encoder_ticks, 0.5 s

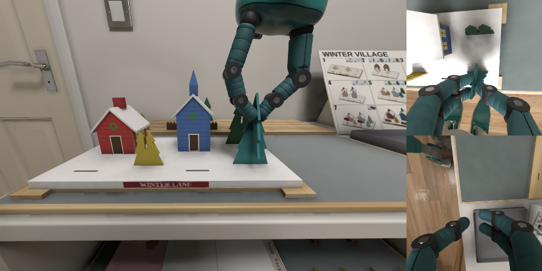R joints 128 95 -70 115 116 -104 41, 422 -299 214, 0 1 -100, 98 20 0, 13, tips 0 -15 145, 12 14 147, -12 14 147. L joints 137 40 -84 111 -69 86 15, 374 -13 104, -3 11 -99, 12 -99 -11, 0, tips 0 8 145, 12 -10 146, -12 -8 147. Torso joints 356. Base. Head 11 17. Camera 183 18 122, 94 19 -29, 20 -98 0
3502,3133,1256,3355,3367,865,2514,13,0,-15,145,12,14,147,-12,14,147,3605,2501,1087,3306,1266,3030,2215,0,0,8,145,12,-10,146,-12,-8,147,356,0,0,2048,2178,2243

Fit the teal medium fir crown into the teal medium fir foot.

3503,3133,1256,3355,3367,865,2514,13,0,-15,145,12,14,147,-12,14,147,3604,2501,1086,3307,1265,3030,2215,9,0,14,146,12,-13,147,-12,-13,147,356,0,0,2048,2178,2243
